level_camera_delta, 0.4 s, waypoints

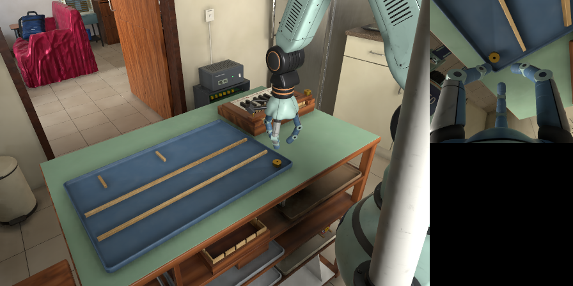R 168 504 770, 1 100 1, 44 -1 90, 40, tips 0 -28 146, 24 14 147, -24 14 147. Base. Camera 1415, -3 55 84, 100 5 0

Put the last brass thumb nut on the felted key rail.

R494568481499492501499t500500501i500500500m500500500
